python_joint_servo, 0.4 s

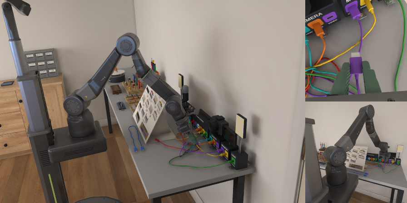R joints 27 53 83 3 18 -5, 588 -339 897, 40 -19 -90, -42 -91 0, 20. Torso joints 513. Base. Camera 25 -1458 1619, 28 89 -37, 94 -33 -7
arm.servo_j([0.472, 0.921, 1.451, 0.053, 0.312, -0.081])
arm.gripper.move(0.020)
torso.move(0.513)
base.move(0.000, 0.000, 0.000)

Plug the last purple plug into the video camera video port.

arm.servo_j([0.533, 1.005, 1.286, 0.641, 0.392, -0.972])
arm.gripper.move(0.000)
